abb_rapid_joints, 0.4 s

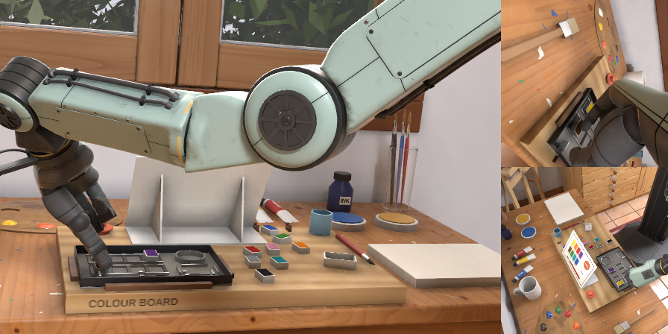R joints -30 41 52 -39 -95 35, 665 193 65, -34 -44 -83, 92 -36 -19, 17, tips 20 30 149, 20 80 149, 8 53 89, -14 48 80. Torso joints 649. Base. Camera -205 643 397, 76 -62 -20, -61 -79 9
MoveAbsJ [-30.5,40.8,52.3,-39.2,-95.2,35.1], vmax, fine, tool0;
g_MoveTo 17.3;
Set_thumb [19.6,30.0,148.8];
Set_index [20.2,80.0,149.2];
Set_middle [8.2,52.7,89.3];
Set_ring [-13.7,48.0,79.8];
Set_torso [648.6];
Set_base [0.0,0.0,0.0];

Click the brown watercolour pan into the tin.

MoveAbsJ [-28.4,36.7,66.6,-36.7,-99.9,29.2], vmax, fine, tool0;
g_MoveTo 21.5;
Set_thumb [20.0,29.7,148.8];
Set_index [19.6,85.4,150.8];
Set_middle [7.9,52.8,88.6];
Set_ring [-13.7,48.0,79.9];
Set_base [-0.1,0.0,0.1];
